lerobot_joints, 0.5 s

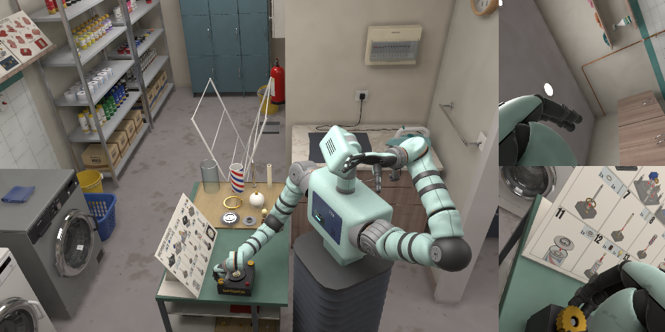R joints 19 14 -27 90 27 -124 131, 441 -225 938, 0 1 -100, 47 -88 -1, 22, tips 13 20 105, 20 55 106, 5 55 105. L joints 160 93 -54 125 138 -133 52, 154 257 1711, 81 55 -21, -58 69 -44, 81, tips 13 10 103, 18 -89 104, 3 -90 105. Torso joints 444. Base. Camera 736 892 2340, -32 -76 -57, -90 42 -6
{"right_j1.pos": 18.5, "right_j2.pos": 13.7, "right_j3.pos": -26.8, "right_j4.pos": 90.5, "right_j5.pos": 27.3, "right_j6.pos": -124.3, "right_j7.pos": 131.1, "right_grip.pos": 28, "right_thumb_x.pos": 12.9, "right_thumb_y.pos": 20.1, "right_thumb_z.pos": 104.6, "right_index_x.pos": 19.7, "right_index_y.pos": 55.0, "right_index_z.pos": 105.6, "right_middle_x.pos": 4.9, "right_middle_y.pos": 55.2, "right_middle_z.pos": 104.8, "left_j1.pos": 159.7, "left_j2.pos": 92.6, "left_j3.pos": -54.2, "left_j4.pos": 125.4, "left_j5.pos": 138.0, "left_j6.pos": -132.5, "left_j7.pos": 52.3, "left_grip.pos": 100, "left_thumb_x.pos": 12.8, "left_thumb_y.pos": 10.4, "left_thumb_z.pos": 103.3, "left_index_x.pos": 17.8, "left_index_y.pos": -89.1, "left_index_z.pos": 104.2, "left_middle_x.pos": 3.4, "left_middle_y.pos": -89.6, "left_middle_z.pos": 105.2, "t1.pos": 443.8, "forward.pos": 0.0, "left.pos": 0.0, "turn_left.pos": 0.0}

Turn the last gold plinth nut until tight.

{"right_j1.pos": 21.5, "right_j2.pos": 1.3, "right_j3.pos": -15.4, "right_j4.pos": 80.4, "right_j5.pos": 21.7, "right_j6.pos": -136.6, "right_j7.pos": 148.3, "right_grip.pos": 9, "right_thumb_x.pos": 16.0, "right_thumb_y.pos": 37.1, "right_thumb_z.pos": 100.2, "right_index_x.pos": 19.1, "right_index_y.pos": 46.1, "right_index_z.pos": 102.9, "right_middle_x.pos": 4.8, "right_middle_y.pos": 50.0, "right_middle_z.pos": 102.3, "left_j1.pos": 159.7, "left_j2.pos": 92.7, "left_j3.pos": -54.1, "left_j4.pos": 125.4, "left_j5.pos": 138.0, "left_j6.pos": -132.4, "left_j7.pos": 52.2, "left_grip.pos": 100, "left_thumb_x.pos": 12.7, "left_thumb_y.pos": 10.3, "left_thumb_z.pos": 103.3, "left_index_x.pos": 17.8, "left_index_y.pos": -89.0, "left_index_z.pos": 104.3, "left_middle_x.pos": 3.4, "left_middle_y.pos": -89.5, "left_middle_z.pos": 105.2, "t1.pos": 444.0, "forward.pos": -0.1, "left.pos": 0.0, "turn_left.pos": 0.0}
